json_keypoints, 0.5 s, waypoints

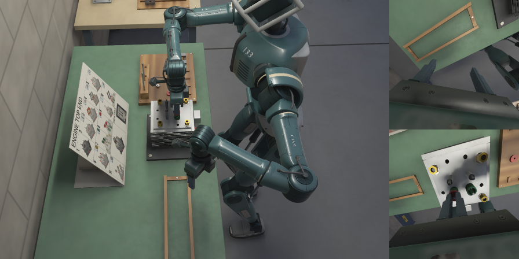R 367 72 179, 1 1 -100, 0 -100 -1, 10. L 298 395 213, 0 -1 -100, -66 -75 0, 82. Base. Camera 367 1119 1382, -4 -62 -79, -100 6 1
{"right": {"points": [365.7, 71.6, 298.7, 367.0, 87.3, 178.8, 367.0, 57.7, 178.6]}, "left": {"points": [297.7, 395.6, 332.5, 264.6, 356.4, 212.7, 331.6, 433.1, 212.3]}, "base": [0.0, 0.0, 0.000]}

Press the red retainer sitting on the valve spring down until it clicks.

{"right": {"points": [367.1, 71.5, 299.8, 367.2, 87.3, 179.9, 367.1, 57.5, 179.6]}, "left": {"points": [300.4, 395.8, 331.4, 266.9, 356.8, 211.6, 333.4, 434.0, 211.3]}, "base": [-0.3, 0.3, 0.000]}
